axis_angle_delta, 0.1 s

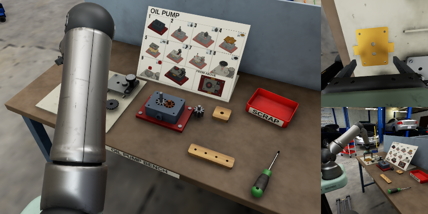R 508 374 47, 0 0 -100, 100 0 0, 110. Camera -47 -217 741, 64 31 -70, 43 -90 -1

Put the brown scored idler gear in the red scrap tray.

position: 0.7 -2.2 4.1
